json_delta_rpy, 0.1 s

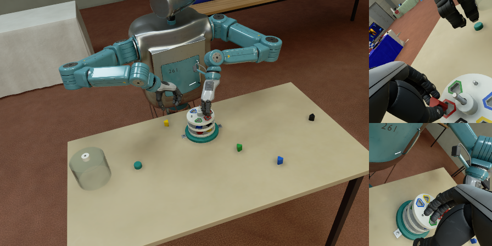R 407 -156 201, 0 0 -100, -19 98 0, 43, tips 15 18 124, 24 75 125, 6 76 125. L 454 -4 140, 0 0 -100, -81 59 0, 12, tips 15 -33 124, 24 -60 125, 6 -59 125. Base. Camera 1399 -414 941, -74 23 -64, 38 92 -10

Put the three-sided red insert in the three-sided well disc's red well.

{"left": {"position": {"x": -0.2, "y": -0.4, "z": -0.2}, "grip": 0.00}}
